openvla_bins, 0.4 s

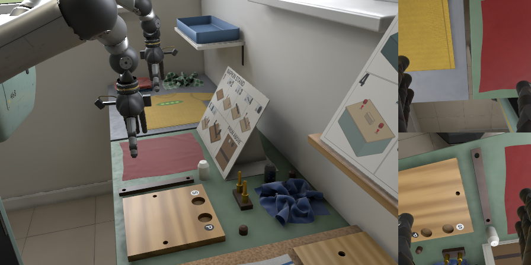R -183 21 1041, 5 90 43, -10 -42 90, 126, tips 0 -75 145, 23 74 147, 0 74 147, -23 74 147. L -171 -205 1470, 5 90 43, 10 42 -90, 126, tips 0 76 145, 23 -74 147, 0 -74 147, -23 -74 147. Base. Camera 662, -6 -90 -43

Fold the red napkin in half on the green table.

128 128 128 128 128 128 255 128 128 128 128 128 128 128 128 128 128 128 128 128 128 128 128 128 128 255 128 128 128 128 128 128 128 128 128 128 128 128 114 203 127
